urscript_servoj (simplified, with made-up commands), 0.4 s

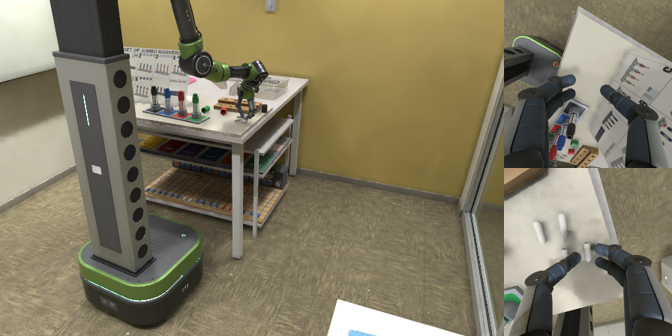R joints 20 7 76 40 -89 79, 489 -291 800, 0 0 -100, -21 -98 0, 20, tips 0 -19 145, 12 18 146, -12 17 146. L joints 38 -18 128 9 -70 167, 345 409 962, 0 0 -100, 90 43 0, 36, tips 0 27 145, 12 -26 147, -12 -26 147. Torso joints 731. Base. Camera -1124 -1146 1437, 80 40 -45, 46 -89 2
right: servoj([0.3417, 0.1158, 1.3258, 0.6913, -1.5491, 1.3862])
right: rq_move(215)
right: set_thumb([0.000, -0.019, 0.145])
right: set_index([0.012, 0.018, 0.146])
right: set_middle([-0.012, 0.017, 0.146])
left: servoj([0.6676, -0.3194, 2.2329, 0.1513, -1.2260, 2.9189])
left: rq_move(182)
left: set_thumb([0.000, 0.027, 0.145])
left: set_index([0.012, -0.026, 0.147])
left: set_middle([-0.012, -0.026, 0.147])
set_torso([0.731])
set_base([0.000, 0.000, 0.0000])

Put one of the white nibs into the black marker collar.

right: servoj([0.3459, 0.1367, 1.2377, 0.6996, -1.5051, 1.3425])
right: set_middle([-0.012, 0.018, 0.146])
left: rq_move(183)
set_base([0.000, 0.000, 0.0001])
